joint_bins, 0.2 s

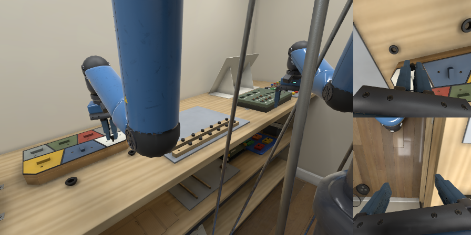R joints 20 9 103 0 -112 28, 456 -353 88, 0 0 -100, 74 67 0, 94. L joints 28 0 114 1 -112 -23, 390 380 91, 4 1 -100, -8 100 0, 13. Torso joints 778. Base. Camera -189 230 364, 92 -13 -38, -16 -98 -6

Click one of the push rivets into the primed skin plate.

128 128 128 128 128 128 255 150 152 99 127 131 125 1 128 128 128 128
